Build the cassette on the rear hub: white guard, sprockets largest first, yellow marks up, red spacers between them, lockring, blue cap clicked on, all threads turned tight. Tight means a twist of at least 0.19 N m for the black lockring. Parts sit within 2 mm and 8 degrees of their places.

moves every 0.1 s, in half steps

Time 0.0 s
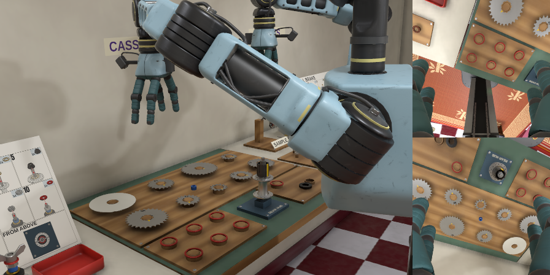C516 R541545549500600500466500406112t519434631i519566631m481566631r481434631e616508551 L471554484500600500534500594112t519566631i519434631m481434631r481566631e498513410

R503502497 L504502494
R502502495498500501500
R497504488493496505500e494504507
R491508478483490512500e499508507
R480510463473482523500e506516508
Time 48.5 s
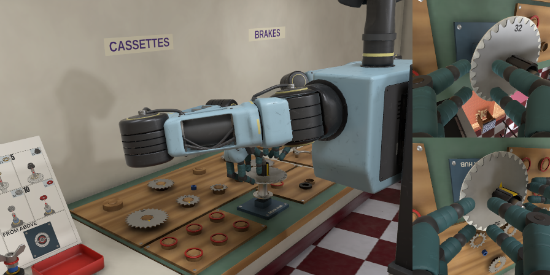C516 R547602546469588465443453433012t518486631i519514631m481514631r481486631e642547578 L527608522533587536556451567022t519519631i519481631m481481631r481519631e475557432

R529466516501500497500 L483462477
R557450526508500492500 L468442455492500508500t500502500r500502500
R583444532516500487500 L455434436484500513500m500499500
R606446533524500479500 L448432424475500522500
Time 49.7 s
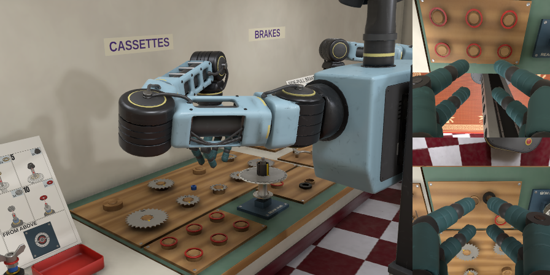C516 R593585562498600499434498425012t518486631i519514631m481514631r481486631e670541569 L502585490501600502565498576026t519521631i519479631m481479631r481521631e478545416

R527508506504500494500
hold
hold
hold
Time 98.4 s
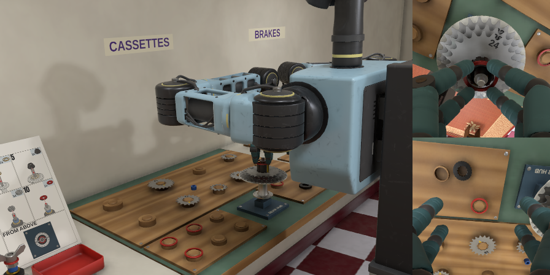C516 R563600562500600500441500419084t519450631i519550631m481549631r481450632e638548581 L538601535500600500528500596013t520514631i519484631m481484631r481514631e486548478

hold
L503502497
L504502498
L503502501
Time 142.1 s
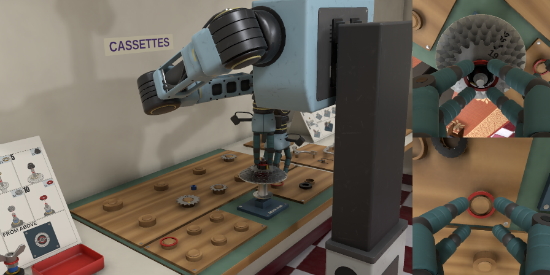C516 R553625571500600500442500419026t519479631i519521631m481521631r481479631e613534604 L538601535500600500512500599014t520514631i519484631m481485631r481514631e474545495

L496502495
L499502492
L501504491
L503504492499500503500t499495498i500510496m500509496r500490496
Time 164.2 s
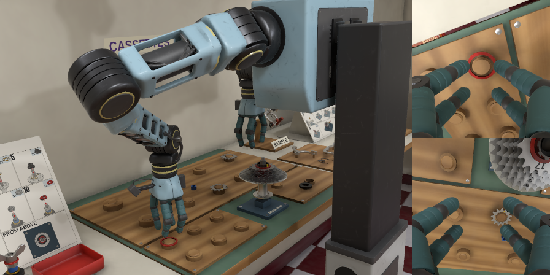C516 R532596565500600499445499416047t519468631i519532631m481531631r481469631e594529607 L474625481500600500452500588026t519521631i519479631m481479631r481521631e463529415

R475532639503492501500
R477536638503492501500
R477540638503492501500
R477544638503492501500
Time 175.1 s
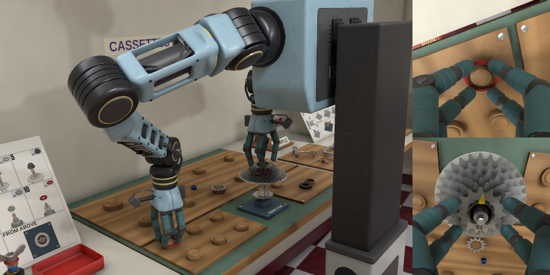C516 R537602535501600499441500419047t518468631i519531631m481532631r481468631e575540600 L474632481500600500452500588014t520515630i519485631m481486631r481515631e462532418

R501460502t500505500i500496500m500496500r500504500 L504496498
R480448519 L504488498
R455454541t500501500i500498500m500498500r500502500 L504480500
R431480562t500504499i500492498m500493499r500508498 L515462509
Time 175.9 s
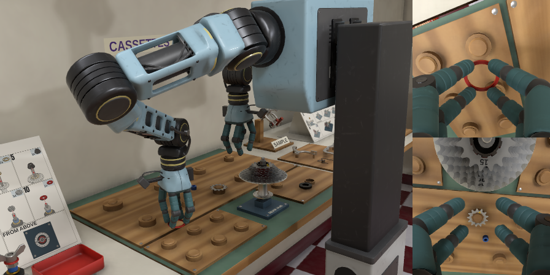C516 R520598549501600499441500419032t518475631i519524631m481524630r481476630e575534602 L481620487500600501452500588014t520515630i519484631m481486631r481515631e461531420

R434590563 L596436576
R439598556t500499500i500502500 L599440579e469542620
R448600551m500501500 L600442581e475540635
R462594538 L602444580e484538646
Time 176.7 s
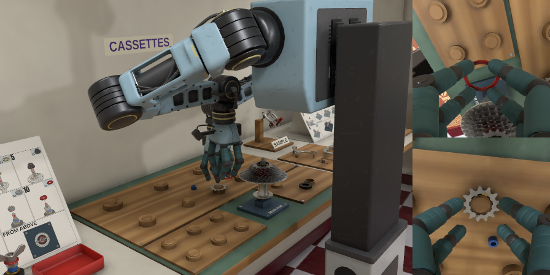C516 R506623563500600500441500419038t518473631i519527631m481527631r481473631e570542597 L512600514500600500452500588014t520515630i519485631m481486631r481515631e458544461

R504504498501500502500 L607456583
L608462584
L604472581
L588492569
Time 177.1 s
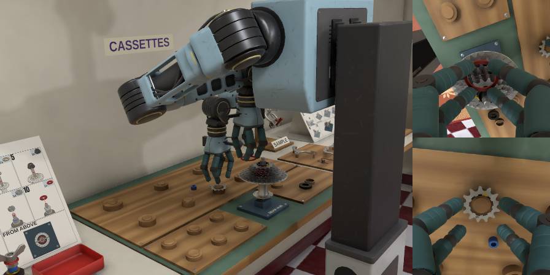C516 R506624563500600500441500419038t518473631i519527631m481527631r481473631e571542597 L529594528499600500452500588014t520515630i519485631m481486631r481515631e468547485

L567512550
L540534528
L520544511
L507536501
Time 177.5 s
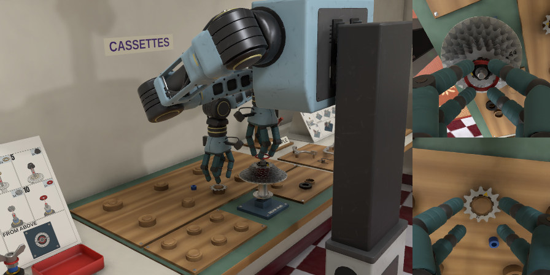C516 R506624563500600500441500419038t518473631i519527631m481527631r481473631e571542597 L538597535500600500452500588014t520515630i519485631m481486631r481515631e476549493

hold
hold
hold
L501502497500500500500
hold
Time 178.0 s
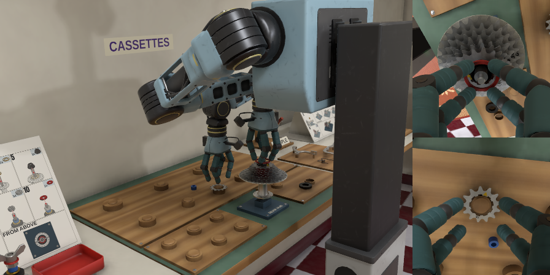C516 R506624563500600500441500419038t518473631i519527631m481527631r481473631e571542597 L538599535500600500452500588014t520515630i519485631m481486631r481515631e476550492

hold
L500502496
R500500496 L499502494
hold
hold
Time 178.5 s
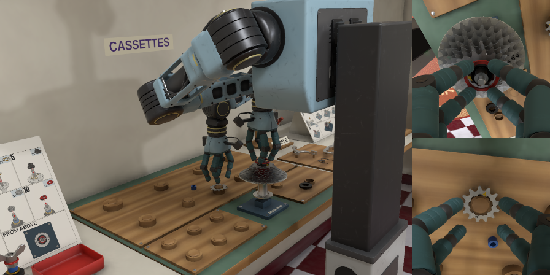C516 R506624563500600500441500419038t518473631i519527631m481527631r481473631e570542597 L538599534500600500452500588014t520515630i519485631m481486631r481515631e475550492

hold
hold
R504514498 L504504498
R504528498 L504508498
R503538497
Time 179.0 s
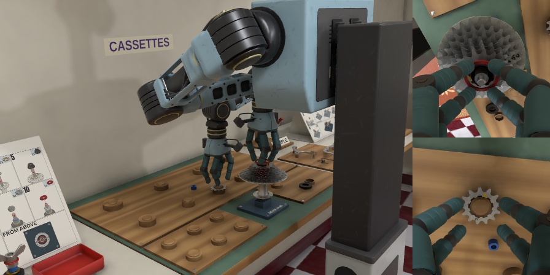C516 R506626563500600500441500419038t518473631i519527631m481527631r481473631e570543597 L538600534500600500452500588014t520515630i519485631m481486631r481515631e476550492

R503538497 L503508497
R503528497 L504506494
R503516497
L506504498
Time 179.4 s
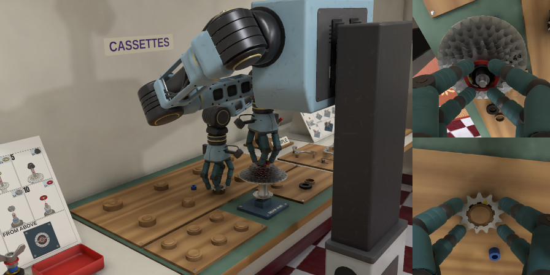C516 R506630563500600500441500419038t518473631i519527631m481527631r481473631e570545595 L538601534500600500452500588014t520515630i519485631m481486631r481515631e476550492

Rt500506500i500494500m500494500r500506500 L504504500
Rt500512500i500488500m500488500r500512500 L501502502
Rt500509500i500491500m500491500r500509500 L498502501
Rt500504498i500493498m500493498r500507498 L495502498
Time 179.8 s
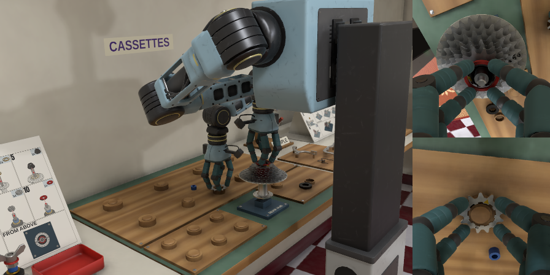C516 R506630563499600500441500419028t519479632i519523632m481523632r481478632e570545595 L538601535500600500452500588014t520515630i519485631m481486631r481515631e476550492

Rt500507497i500489496m500488496r500511496 L496504495
Rt500509496i500486494m500485494r500514494 L499502492
Ri500486495r500514495 L503504492
L504506494
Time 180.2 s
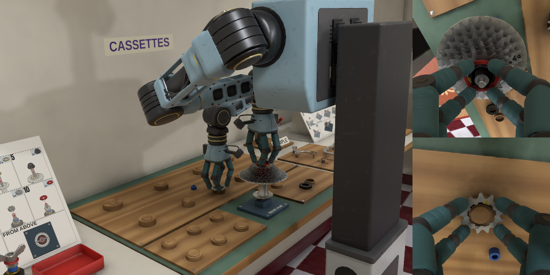C516 R506630563499600500441500419028t519479631i519523631m481523631r481478631e570545595 L538601534500600500452500588014t520515630i519485631m481486631r481515631e475550492

L503508497
hold
L501506497
hold
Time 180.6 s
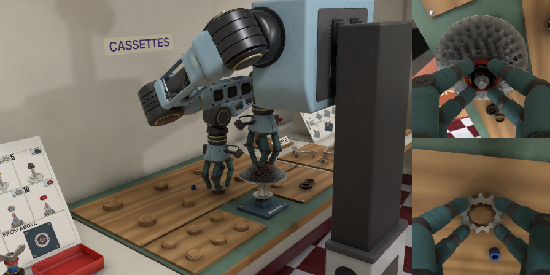C516 R506630563499600500441500419027t519479631i519523631m481523631r481478631e570546595 L538602534500600500452500588014t520515630i519485631m481486631r481515631e476551492

hold
Li500513495
Lt499496499i500509497m500508497r500491497
Lt499501500i500501499m500500499r500499499
Lt499505501i500496500m500495500r500504500
Lt499505501i500495500m500494500r500505500
Lm500494501
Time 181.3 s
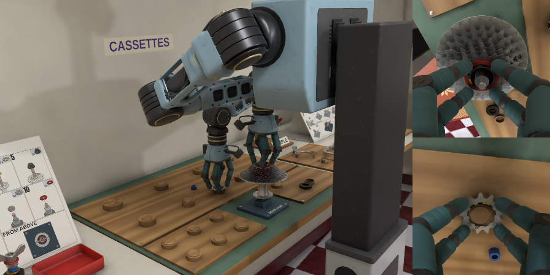C516 R506630563499600500441500419027t519479631i519523631m481523631r481478631e570545595 L538602534500600500452500588021t519519631i519482631m481482631r481518631e476551492

Lm500497500
Li500499500m500499500
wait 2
L501498497t500502500i500498500m500498500r500502500
L501496497
L501496497
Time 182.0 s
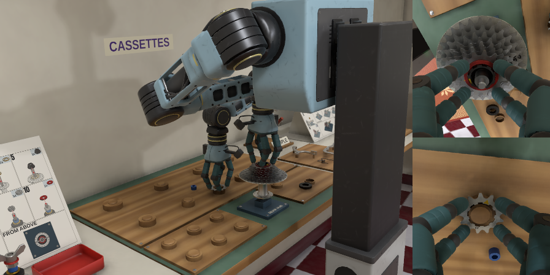C516 R506630563499600500441500419027t519479631i519523631m481523631r481478631e570545595 L538601534500600500452500588026t519521631i519479631m481479631r481521631e476550492

L503498497
hold
hold
hold
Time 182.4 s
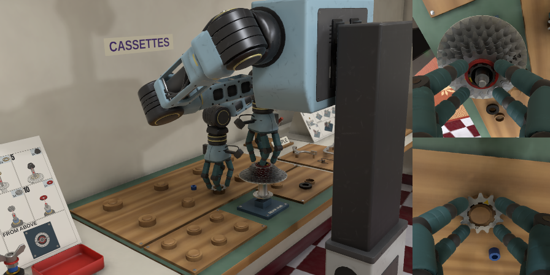C516 R506630563499600500441500419027t519479631i519523631m481523631r481478631e570545595 L538601534500600500452500588027t519522631i519478631m481478631r481522631e476550492

L501480497t500501500i500499500m500499500r500501500
L494460496
L466452486
L431462475m500499500
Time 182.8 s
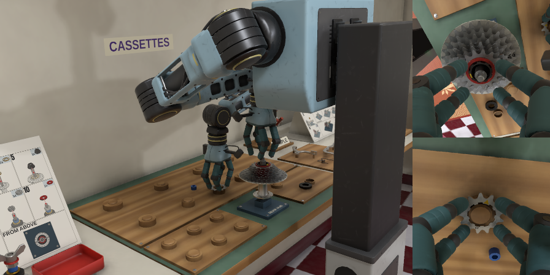C516 R506630563499600500441499419027t519479631i519523631m481523631r481478631e570545595 L535595534500600500452500588029t519522631i519477631m481478631r481523631e474549492

R501500497 L401482466
R501496497 L383500461
R501488497 L378510459
R503478497 L378516459
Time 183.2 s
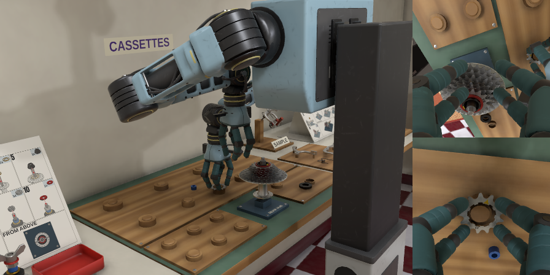C516 R506629563500600500441500419027t519479631i519523631m481523631r481478631e570545595 L516594528501600500452500588029t519523631i519477631m481477631r481523631e463545478

R509456492 L381518460
R520434485500498500500e500468515 L381520460
R538412471500494500500 L381522460
R553398456500490500500 L381524460
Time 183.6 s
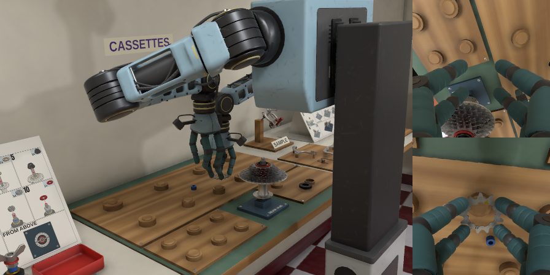C516 R509618560499600500443499418027t519479631i519523631m481523631r481478631e572541598 L496597522501600500452500588029t519523631i519477631m481477631r481523631e455540459

R564392442499484498500 L383528461
R572392434501482497500 L388532463
R579398429501480497500 L408536468
R588410425501480497500 L431538475
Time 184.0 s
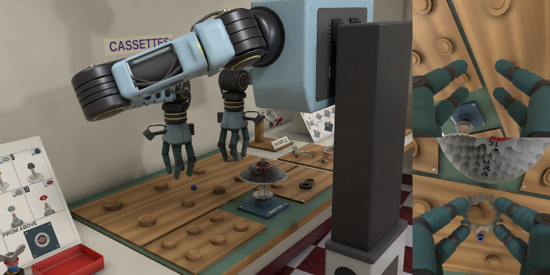C516 R520600549499600500451500413027t519479631i519523631m481523631r481478631e575535602 L478602516501600500452500588029t519523631i519477631m481477631r481523631e454536444

R596428420499480498500 L461528484
R600452418499482498500e491490499
R587486430499486498500 L497506497
R567518448 L502502499
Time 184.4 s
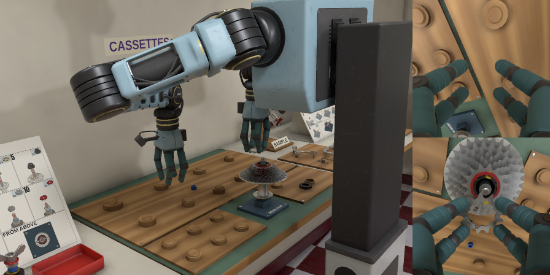C516 R534593537499600500459500409027t519479631i519523631m481523631r481478631e574533602 L474605515500600500452500588029t519523631i519477631m481477631r481523631e455536441

R540542467
R520550485
R508540494
hold
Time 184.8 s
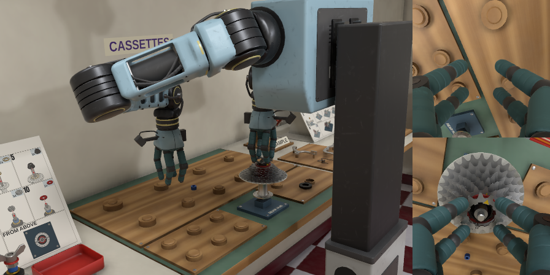C516 R538599535500600500460500408027t519479631i519523631m481523631r481478631e573537601 L474605515500600500452500588029t519523631i519477631m481477631r481523631e455536441

hold
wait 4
L504502500
hold
R506502498
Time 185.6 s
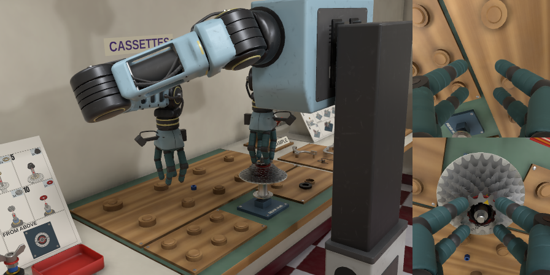C516 R538600535500600500460500408027t519479631i519523631m481523631r481478631e574537601 L474605516500600500452500588029t519523631i519477631m481477631r481523631e455536441

L504500498
hold
hold
hold
R502506499
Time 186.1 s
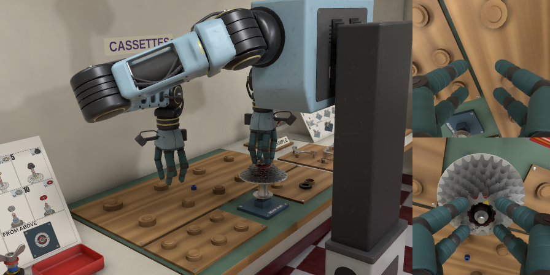C516 R538600534500600500460500408027t519479631i519523631m481523631r481478631e574537601 L474605516500600500452500588029t519523631i519477631m481477631r481523631e455536441

R502508499499498503500
R502510499
R504508498
hold
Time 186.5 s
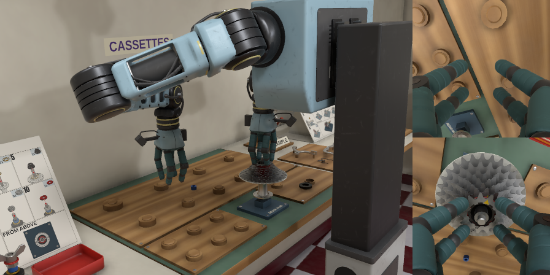C516 R538601535499600499461499408027t519479631i519523631m481523631r481478631e575538601 L474605516500600500452500588029t519523631i519477631m481477631r481523631e455536441

R506504498
R506504498
R504504500
R503504501
R501504502
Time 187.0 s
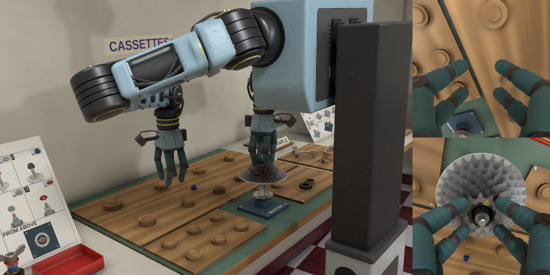C516 R538601535499600499461499408027t519479631i519523631m481523631r481478631e575538601 L474605516500600500452500588029t519523631i519477631m481477631r481523631e455536441

R499504498
R498504496
R500502496
R504502494
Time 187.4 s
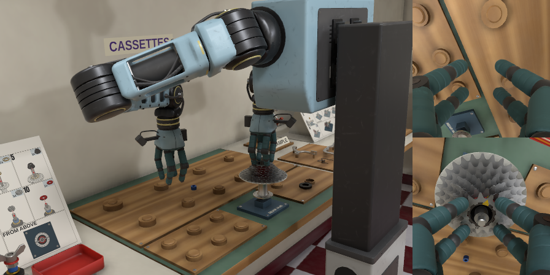C516 R538602535499600499461499408027t519479631i519523631m481523631r481478631e575538601 L474605516500600500452500588029t519523631i519477631m481477631r481523631e455536441

R505502496
R504504498
hold
hold
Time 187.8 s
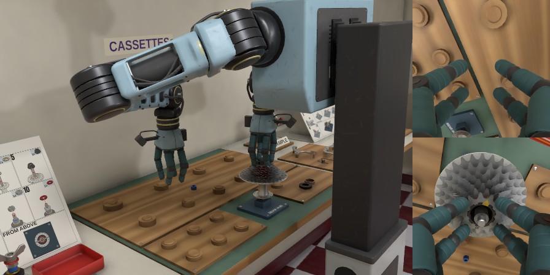C516 R538602535499600499461499408027t519479631i519523631m481523631r481478631e575538601 L474605516500600500452500588029t519523631i519477631m481477631r481523631e455536441

R504502498
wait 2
Rt500507498i500487496m500487496r500512496
Rt500503499i500493498m500493498r500506498
Rt500498500i500501500m500500499r500499500
Rt500496500i500503500m500503500r500496500
Rt499495500m500504500r500496500
